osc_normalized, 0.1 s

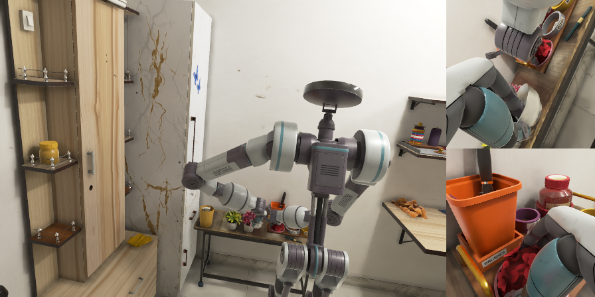R 739 99 545, 50 25 -83, 55 -83 9, 58, tips 21 17 154, 30 96 155, 6 95 154. L 441 266 691, 25 35 -90, -90 43 -8, 0, tips 22 -47 153, 29 -65 154, 6 -68 154. Base. Camera -1271 289 1629, 96 13 -26, 15 -98 8

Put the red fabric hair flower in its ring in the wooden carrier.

[-0.002, 0.000, 0.002, 0.000, 0.000, 0.000, -0.44, 0.001, -0.017, -0.003, 0.000, 0.012, -0.001, 0.002, 0.018, -0.002, 0.000, 0.000, 0.000, 0.000, 0.000, 0.000, 1.00, 0.000, 0.000, 0.000, 0.000, 0.000, 0.000, 0.000, 0.000, 0.000, 0.000, 0.000, 0.000]
